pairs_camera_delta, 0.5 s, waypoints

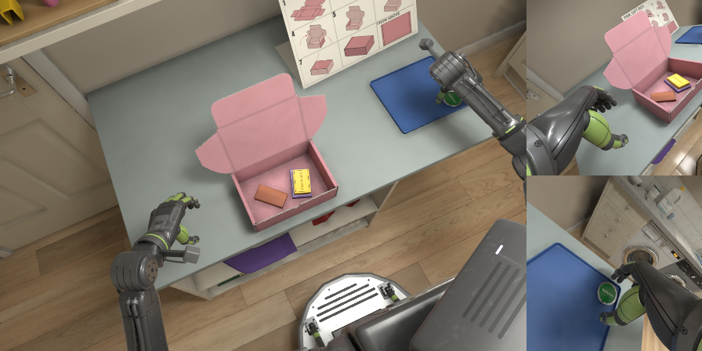R 539 -232 1095, 10 38 92, 90 -43 8, 70, tips 15 4 125, 24 89 126, 6 90 125, -10 40 66, -21 39 59. L -158 106 883, 33 21 92, 9 96 -25, 62, tips 15 -8 124, 21 -85 126, 4 -86 125, -12 -85 121, -27 -88 109. Base. Camera 1867, -9 -38 -92

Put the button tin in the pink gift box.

R: position x=-5 y=+9 z=+15 rotation rx=-0.1 ry=+0.0 rz=-0.1 thumb thumb_x=+0 thumb_y=+0 thumb_z=+0 index index_x=+0 index_y=+0 index_z=+0 middle middle_x=+0 middle_y=+0 middle_z=+0 little little_x=+0 little_y=+0 little_z=+0 | L: position x=-1 y=+0 z=+0 grip=+1 thumb thumb_x=+0 thumb_y=+0 thumb_z=+0 index index_x=+0 index_y=+0 index_z=+0 middle middle_x=+0 middle_y=+0 middle_z=+0 ring ring_x=+0 ring_y=+0 ring_z=+0 little little_x=+0 little_y=+0 little_z=+0 | base forward=+0 left=+0 turn_left=+0.0
